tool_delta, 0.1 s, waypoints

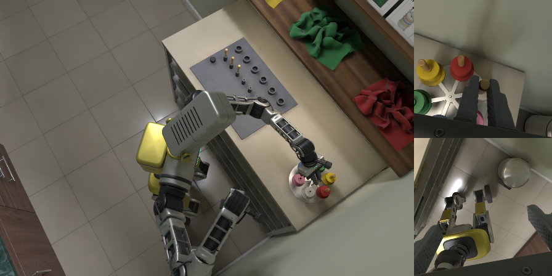R 98 1193 137, 0 100 0, -24 0 -97, 110. L 500 1434 295, 43 75 -49, -76 0 -66, 12. Base. Camera 1666, 1 95 32, 100 -1 0

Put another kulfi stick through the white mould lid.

R499501500 L503509517501500499488 B500500500
